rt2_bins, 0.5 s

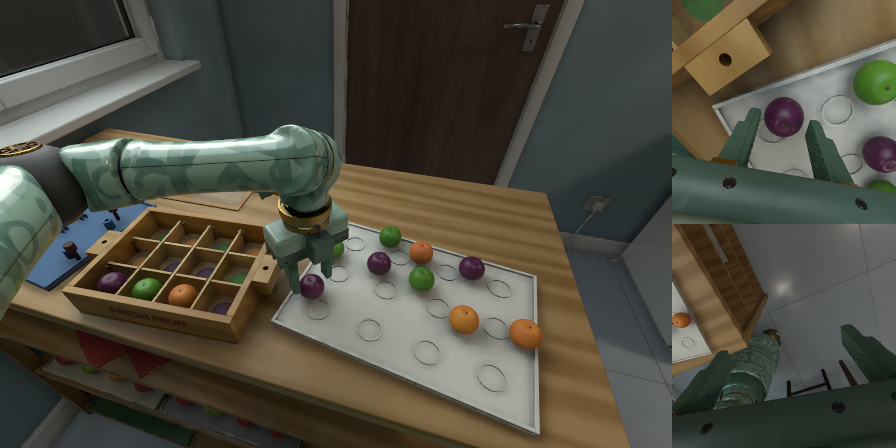R 542 -384 303, 0 0 -100, 0 -100 0, 110. L 481 220 51, 0 0 -100, 86 -51 0, 47. Base. Head 26 41. Camera 197 37 457, 68 33 -66, 44 -90 0

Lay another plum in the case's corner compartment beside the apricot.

0 128 128 128 128 128 128 0 128 128 120 128 129 128 166 128 128 128 128 128
